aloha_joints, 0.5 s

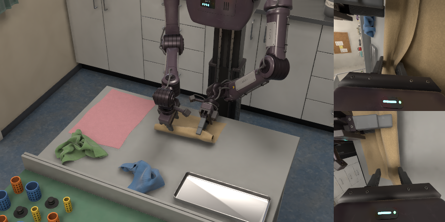R joints 15 -8 -21 73 18 -113 -86, 420 -63 902, -41 0 -91, 91 0 -41, 50. L joints 40 15 -133 80 82 -64 -33, 411 52 872, 88 0 -47, -47 1 -88, 32. Torso joints 900. Base. Camera 1699 501 2069, -71 -33 -62, -41 91 -1
[0.695, 0.253, -2.328, 1.394, 1.424, -1.113, -0.582, 0.29, 0.256, -0.139, -0.360, 1.270, 0.318, -1.965, -1.494, 0.45, 0.900, 0.000, 0.000, 0.000]

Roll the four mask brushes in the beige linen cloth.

[0.694, 0.253, -2.329, 1.393, 1.427, -1.111, -0.582, 0.26, 0.224, -0.145, -0.352, 1.227, 0.314, -1.855, -1.488, 0.43, 0.900, 0.000, 0.000, 0.000]
